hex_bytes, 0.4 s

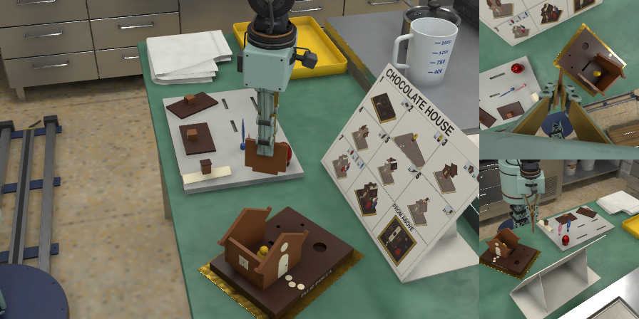R 55 703 979, -1 100 2, -25 2 -97, 7. Camera 909, 0 61 80, 100 0 0

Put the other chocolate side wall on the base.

A26C208867FD7FED06F9B
